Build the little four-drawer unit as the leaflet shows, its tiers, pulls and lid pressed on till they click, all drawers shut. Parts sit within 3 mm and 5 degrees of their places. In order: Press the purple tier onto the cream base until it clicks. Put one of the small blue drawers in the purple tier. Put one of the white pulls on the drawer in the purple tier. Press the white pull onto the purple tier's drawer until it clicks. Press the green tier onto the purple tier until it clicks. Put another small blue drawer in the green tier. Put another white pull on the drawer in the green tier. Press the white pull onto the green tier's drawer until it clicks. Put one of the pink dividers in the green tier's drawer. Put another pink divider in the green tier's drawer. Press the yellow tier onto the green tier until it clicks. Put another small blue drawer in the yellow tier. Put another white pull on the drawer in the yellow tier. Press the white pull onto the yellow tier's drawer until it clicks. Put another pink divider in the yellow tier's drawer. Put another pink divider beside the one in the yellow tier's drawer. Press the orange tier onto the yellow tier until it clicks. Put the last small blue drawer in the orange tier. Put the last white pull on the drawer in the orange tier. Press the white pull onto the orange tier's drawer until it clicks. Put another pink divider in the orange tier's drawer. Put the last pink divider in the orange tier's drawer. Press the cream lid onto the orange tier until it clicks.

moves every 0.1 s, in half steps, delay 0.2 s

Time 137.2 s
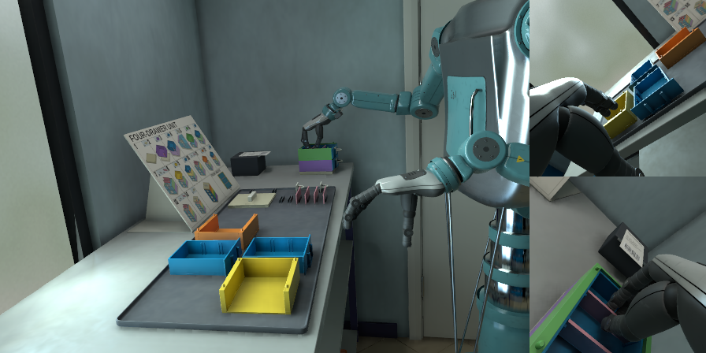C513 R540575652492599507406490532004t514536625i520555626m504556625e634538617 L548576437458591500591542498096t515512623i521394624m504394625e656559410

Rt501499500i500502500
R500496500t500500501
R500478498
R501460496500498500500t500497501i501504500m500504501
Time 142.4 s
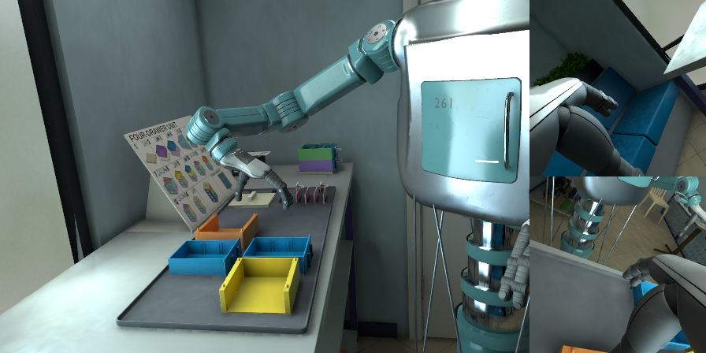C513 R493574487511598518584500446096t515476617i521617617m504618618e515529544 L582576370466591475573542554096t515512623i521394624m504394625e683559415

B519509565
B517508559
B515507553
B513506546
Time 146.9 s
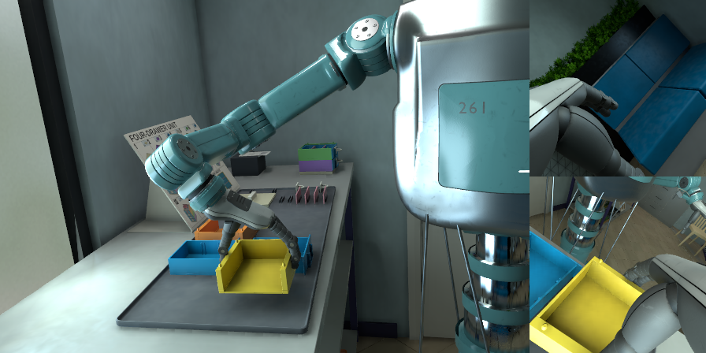C513 R493577423504598520598500480096t516484621i521611621m504610624e491528479 L618576347478591464548542577096t515512623i521394624m504394625e696559427

R519482496
hold
Rt497536503i499468506m501476502
R500500500
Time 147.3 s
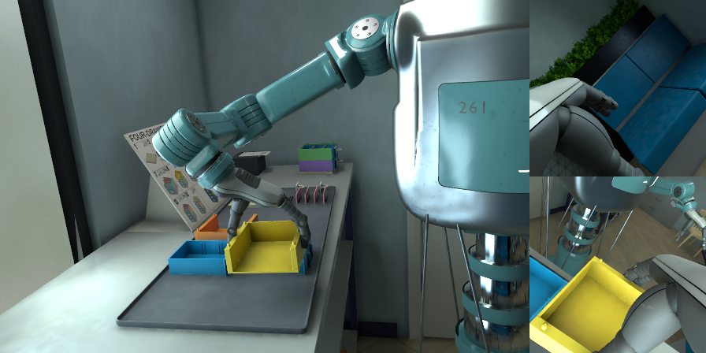C513 R498569422504598520598500481096t517485622i521611621m504611624e490525480 L618576347478591464548542577096t515512623i521394624m504394625e696559427

hold
Rt496535503 B500500495
B500500487
B500500477
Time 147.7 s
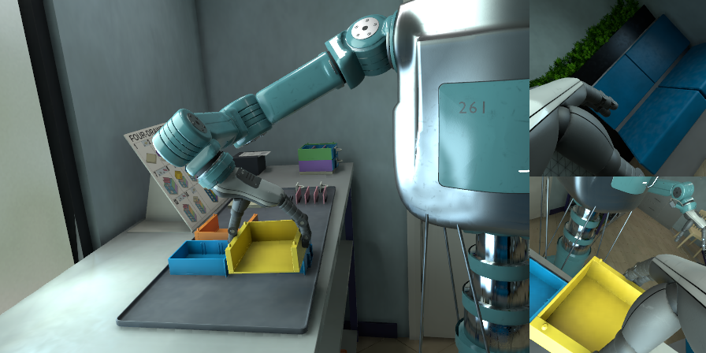C513 R498569422504598520598500480096t516484622i521611621m505611624e490525480 L618576347478591464548542577096t515512623i521394624m504394625e696559427

B500499468
B499499459
B499499452
B500500445
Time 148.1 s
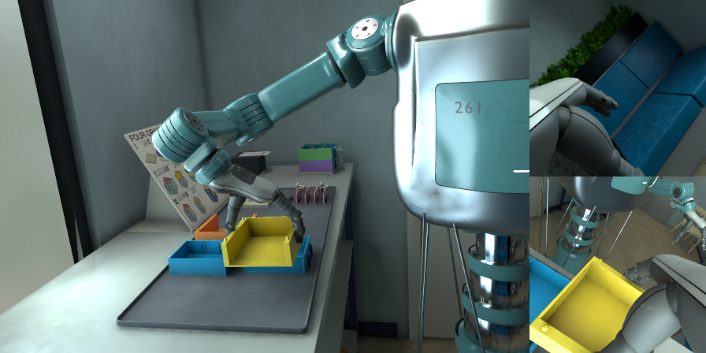C513 R495569430506598520597500474096t515484621i521611621m505611624e491525489 L611576347476591466553542574096t515512623i521394624m504394625e694559422

Rt498534503i500467506m500475502 B500500438
B499499432
B499499428
B499499425
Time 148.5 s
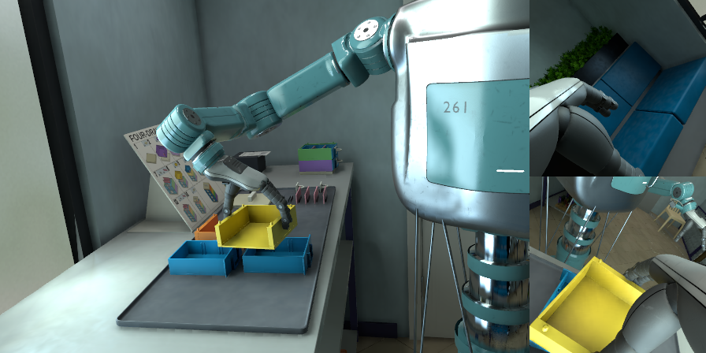C513 R492569451509598519591500458096t515484621i522611621m505611624e497525510 L592576350471591470564542564096t515512623i521394624m504394625e686559410

Rt498533503m500474502 B500499422
B500499421
B499499421
B499499422
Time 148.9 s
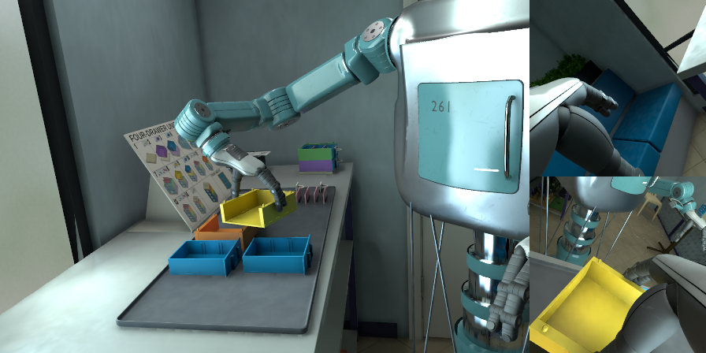C513 R493569481513598516579500438096t515484621i522611621m505611624e512525537 L566576360464591478577542548096t515512623i521394624m504394625e672559396

B499499424
Rt498532503i498466506 B499499427
B500499431
B500499437
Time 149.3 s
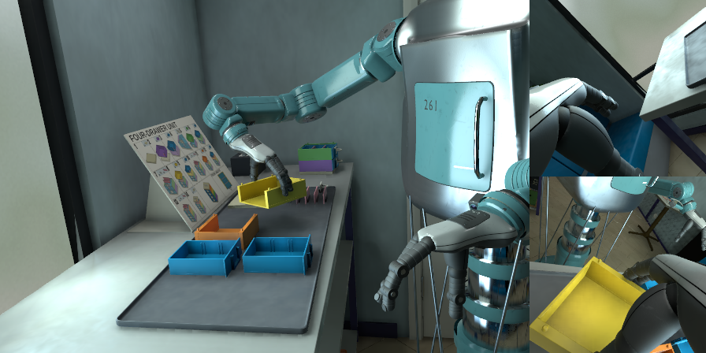C513 R501569511516598512562500421096t515484621i522611621m505611624e533525560 L543576375460591487586542528096t515512623i521394624m504394625e655559385

B500499443
Rt498531503 B499499450
B499500458
B500500466
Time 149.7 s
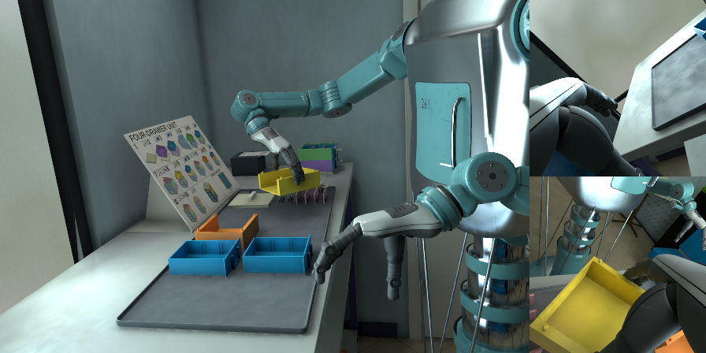C513 R513569533519598509545500411096t515484621i521611621m505610624e554525576 L528576392458591495590542510096t515512623i521394624m504394625e639559380

B500500475
B500500484
hold
Rt498530503m500473502
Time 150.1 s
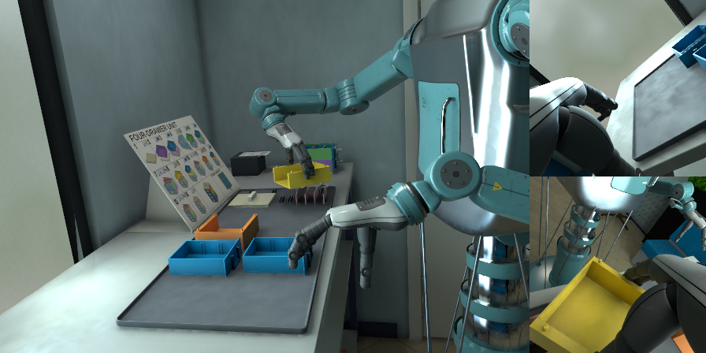C513 R521569545519598507535500406096t515484621i521611621m505610624e567525582 L521576403458591500591542500096t515512623i521394624m504394625e630559378

hold
hold
hold
R505494515500514500500
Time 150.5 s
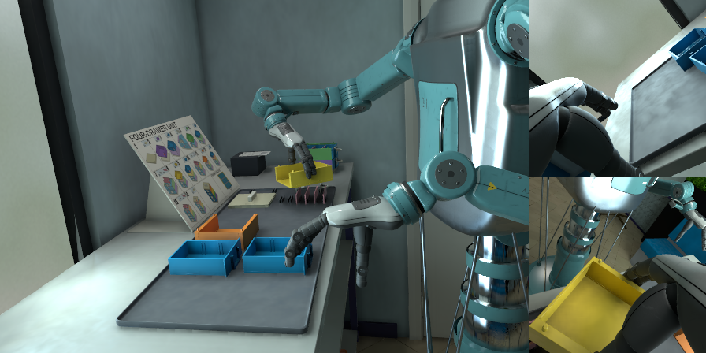C513 R522569546520598507534500406096t515484621i521611621m505610624e568525583 L520576404458591500591542499096t515512623i521394624m504394625e629559378

R509490533500530500500
R517484555500542500500
R520480570500550500500
R521476574500556500500
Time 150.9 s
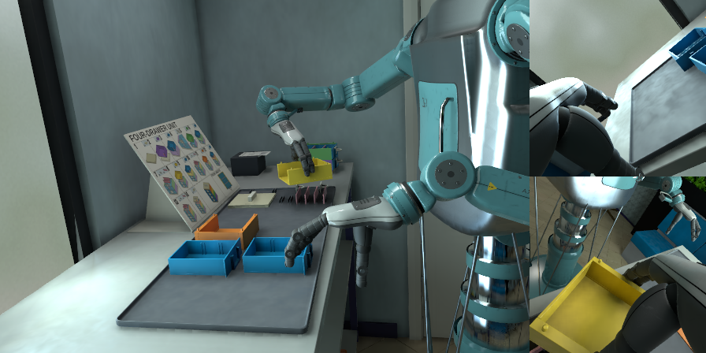C513 R523568550520598504520500402096t515484621i521611621m505610624e572523585 L520576404458591500591542499096t515512623i521394624m504394625e629559378

R520478568500554500500t499530503i499465505m500472502
R511486541500532500500
R503494515500512500500
hold
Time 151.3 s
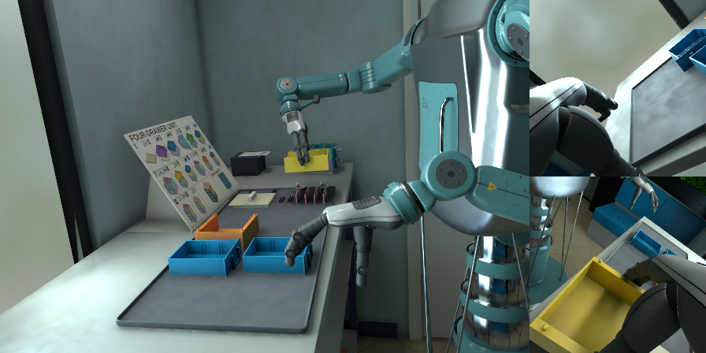C513 R528563565521598496482500402096t516484621i521610621m504610624e587513595 L520576404458591500591542499096t515512623i521394624m504394625e629559378

hold
hold
hold
hold
R502502500t496531503
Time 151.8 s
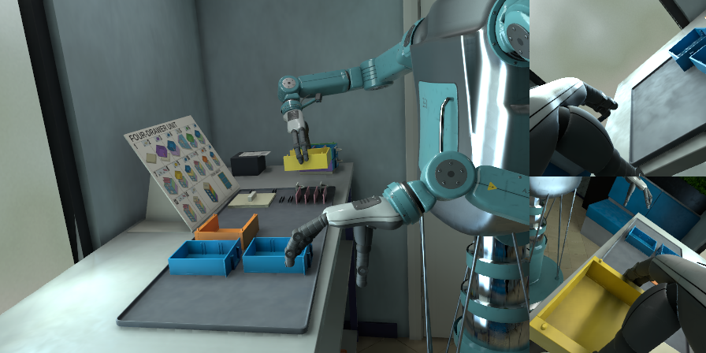C513 R528563565521598496480500402096t517483621i521610621m504610625e589510596 L520576404458591500591542499096t515512623i521394624m504394625e629559378

hold
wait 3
Re501516496
Re502532492
R500500498e501540488
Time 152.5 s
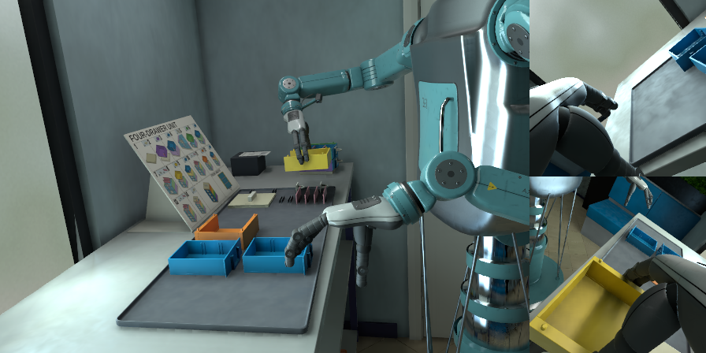C513 R528563565521598496480500402096t517483621i521610621m504610625e589510596 L520576404458591500591542499096t515512623i521394624m504394625e629559378

Re501542486
Re497540485
Re497534487
hold
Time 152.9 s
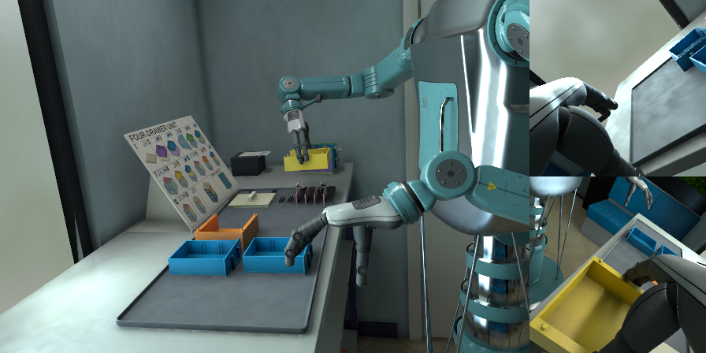C513 R528563565520598496480500402096t517483621i521610621m504610625e589518594 L520576404458591500591542499096t515512623i521394624m504394625e629559378

R500500500t495532503i500466505
hold
hold
R504494519500522500500
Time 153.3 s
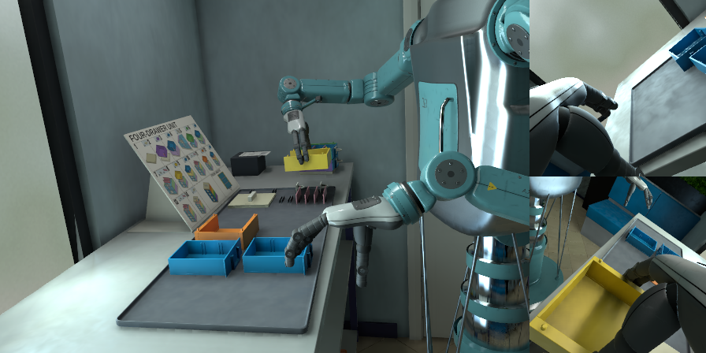C513 R528563565521598496480500402096t516483621i521610621m504610625e589522592 L520576404458591500591542499096t515512623i521394624m504394625e629559378

R510488537500546500500
R514484546500556500500e569464519
R514484546500556500500e566490506
R514484548500556500500
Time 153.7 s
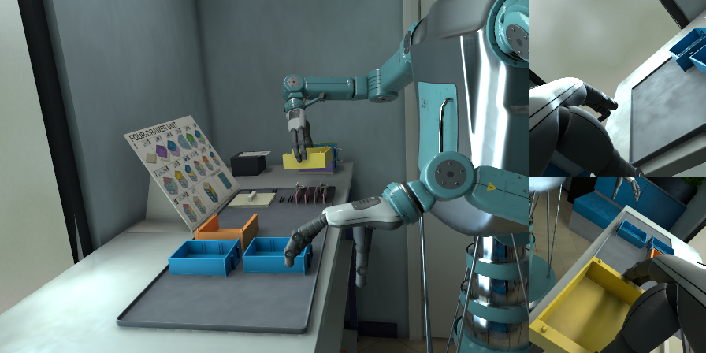C513 R529562569520598493464500407096t515483621i522610621m505610625e595518594 L520576404458591500591542499096t515512623i521394624m504394625e629559378

R515484552500556500500
R516482557502556498500
R517482555502556498500
R517482555500556500500
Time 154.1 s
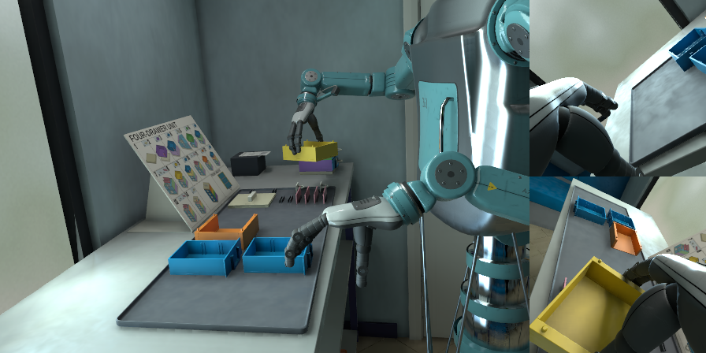C513 R532559579515598485429500429096t515483621i522610621m505610625e608520594 L520576404458591500591542499096t515512623i521394624m504394625e629559378

R516482557500556500500
R516484559500556498500
R516486559502556498500
R518488557502556500500t498532503m500473502
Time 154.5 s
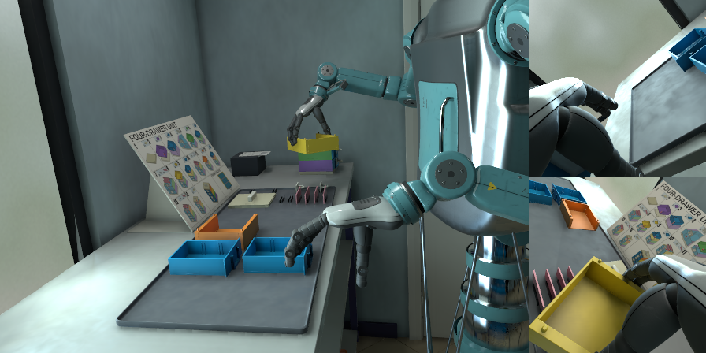C513 R535555591508598480407500464096t515483621i522610621m505610625e618526590 L520576404458591500591542499096t515512623i521394624m504394625e629559378

R518488557500556500500
R518492559500556500500
R518494559502556500500
R520496560502556498500e520502492
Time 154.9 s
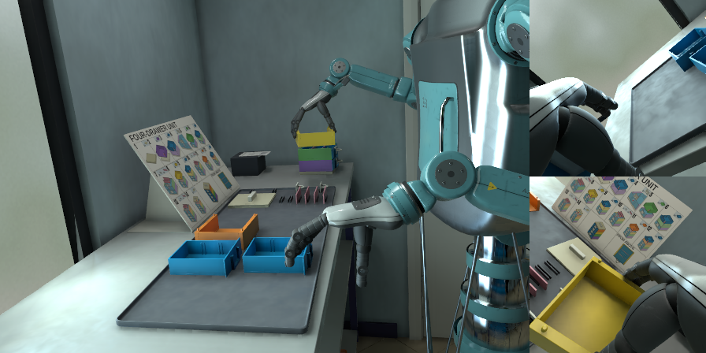C513 R538552603500598479400501506096t515483621i522610621m505610625e624529587 L520576404458591500591542499096t515512623i521394624m504394625e629559378

R520498560500556498500e515498495
R516500557500556500500
R517502555500556500500
R515504552500556500500
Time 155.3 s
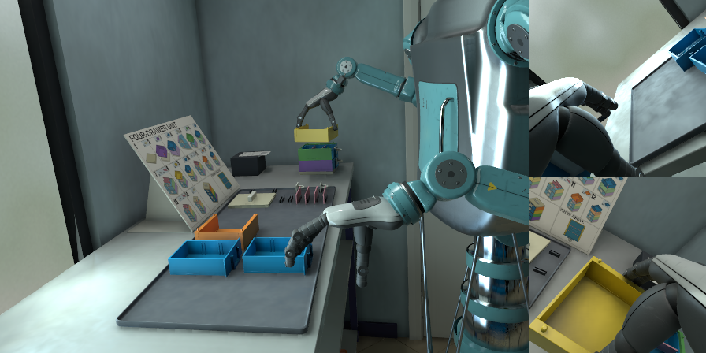C513 R542551616492598481411502546096t515483621i522610621m505610625e628530585 L520576404458591500591542499096t515512623i521394624m504394625e629559378

R516506550500556500500
R516508550500556498500
R517508553500556498500t499532503i498465505
R515508552500556500500
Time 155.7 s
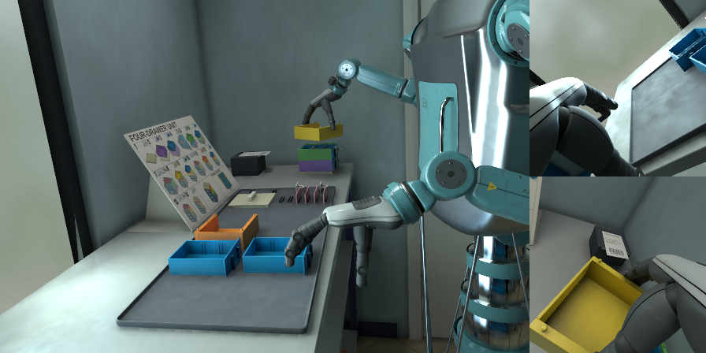C513 R545552628485598486437502578096t515483621i522610621m505610625e628531584 L520576404458591500591542499096t515512623i521394624m504394625e629559378

R515512552502556500500
R515514552502558498500
R515514552500556498500e474490515
R515514552500556500500e472486516
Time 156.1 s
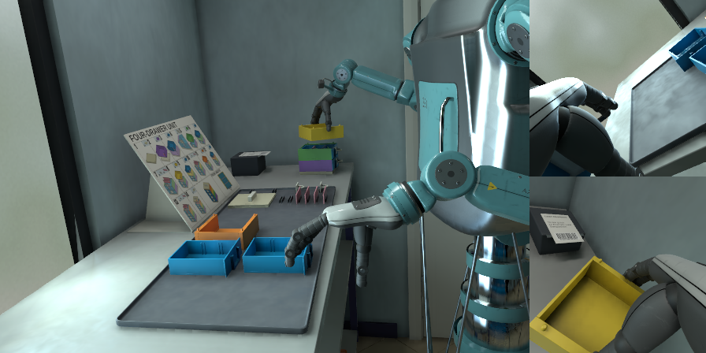C513 R549554640481598493475502597096t516483621i521610621m505610625e625531585 L520576404458591500591542499096t515512623i521394624m504394625e629559378

R516516550500554500500e468486516
R513512544500544500500
R509510533500532500500
R504506517502518500500
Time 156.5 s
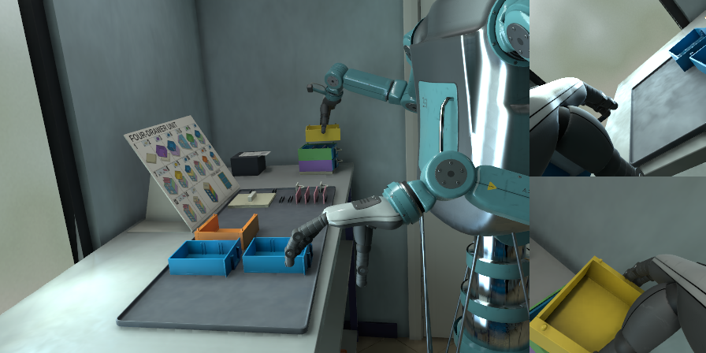C513 R552558651480598501516502599096t516483621i521610621m505610625e618529588 L520576404458591500591542499096t515512623i521394624m504394625e629559378

hold
hold
hold
R490502492498500498500
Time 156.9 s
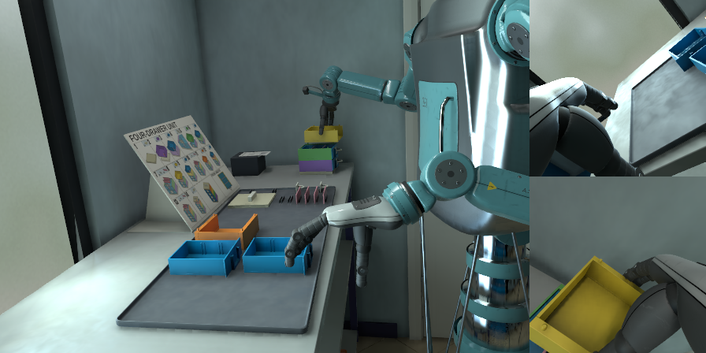C513 R553559656480598505531502595096t516483621i521610621m505610625e615528590 L520576404458591500591542499096t515512623i521394624m504394625e629559378

R479502485
R475502482498500498500
R475504482
R477504483498500498500
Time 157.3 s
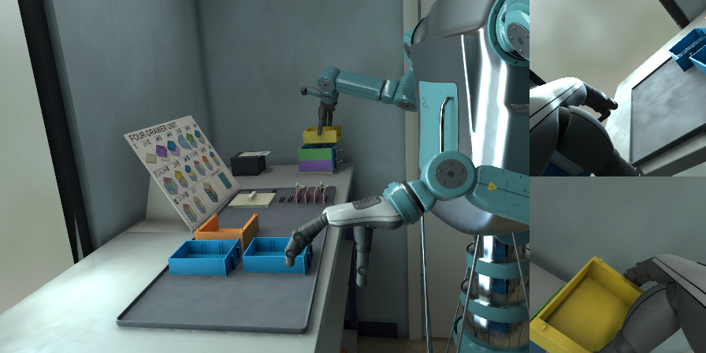C513 R551559654481598504531502595096t516483621i521610621m505610625e613527590 L520576404458591500591542499096t515512623i521394624m504394625e629559378

R481504486t497532503i500464505m500474502
R488508491498500500500
R495512497
R500512500
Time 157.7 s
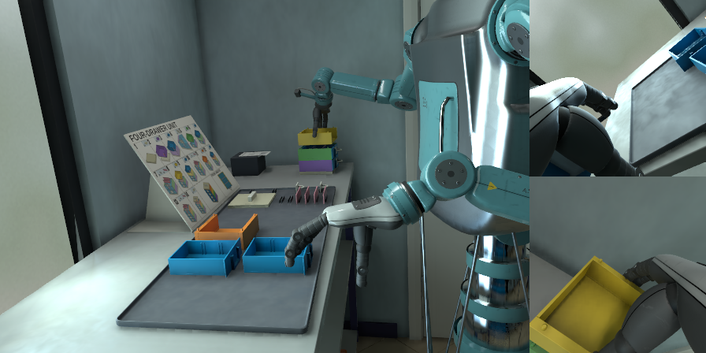C513 R546560651483598503531502595096t516483621i521610621m505610625e611527591 L520576404458591500591542499096t515512623i521394624m504394625e629559378

R504510499
R502508498
R498504498
R496504499
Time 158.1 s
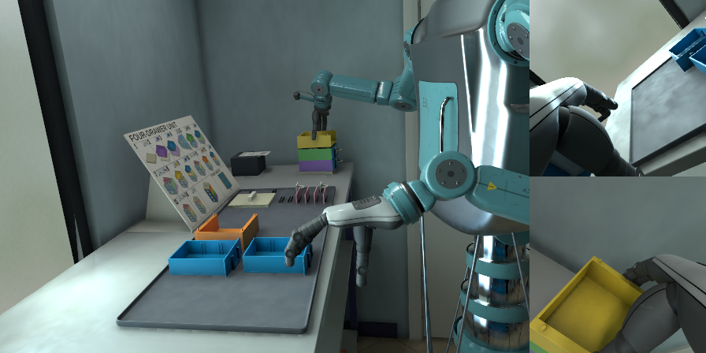C513 R546563650483598503531503595096t516483621i522610621m505610625e610527590 L520576404458591500591542499096t515512623i521394624m504394625e629559378

hold
R498504502
R500504502
R502504500
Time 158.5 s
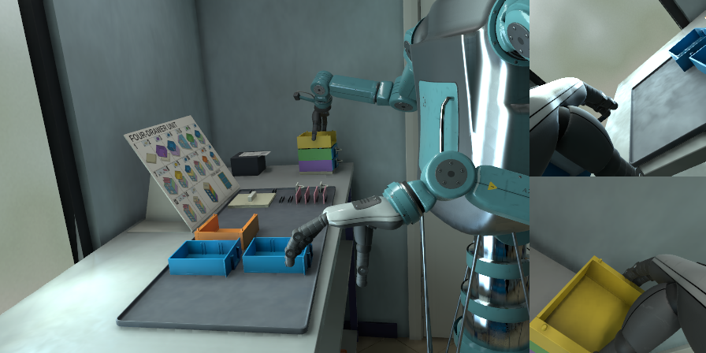C513 R546563650482598503532503595096t516483621i522610621m505610625e610528590 L520576404458591500591542499096t515512623i521394624m504394625e629559378

R502502498
R500504498
R498508500
R498518500e502500500
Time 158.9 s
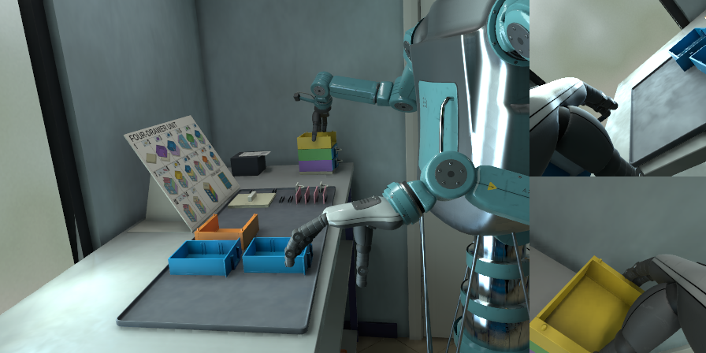C513 R546564650482598503531503595096t516483621i522610621m505610625e610528590 L520576404458591500591542499096t515512623i521394624m504394625e629559378

R500528500e504502499
R500540498
R500548498t500542502i498471505m499481501
R500548498
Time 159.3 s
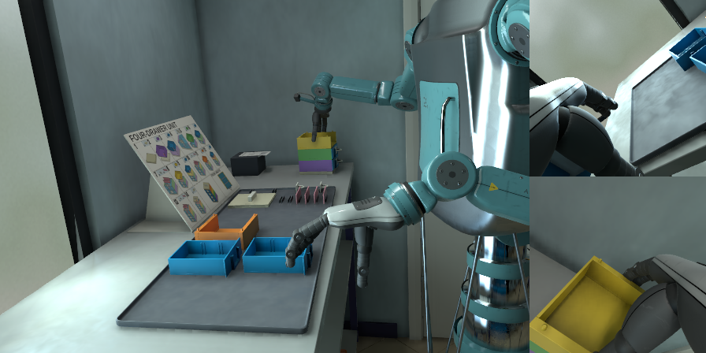C513 R546564650482598504531502595096t516483621i522610621m505610625e611527591 L520576403458591500591542499096t515512623i521394624m504394625e629559378

hold
R502548500
hold
R503546503
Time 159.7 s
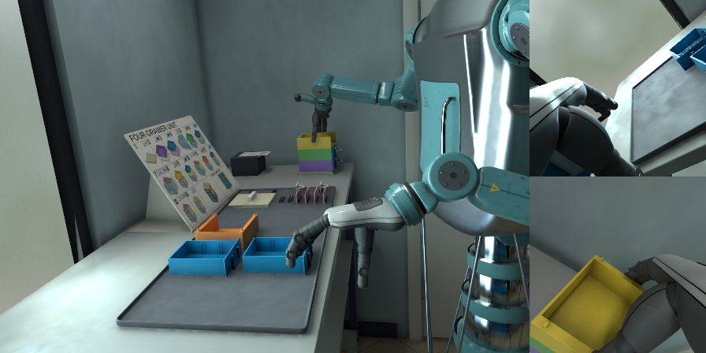C513 R545565650480598503530503595096t517486622i521613620m504612623e611528590 L520576403458591501591542499096t515512623i521394624m504394625e629559378

R503536503
R502522502
R502510502
R502500502
R502496502
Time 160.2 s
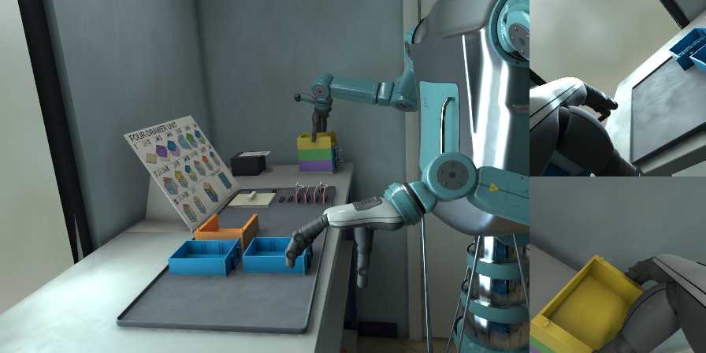C513 R545564650481598502530504595096t517487622i521613620m504612623e611528590 L520576403458591500591542499096t515512623i521394624m504394625e629559378

R502492502
R502490502
R500488502
R498488500
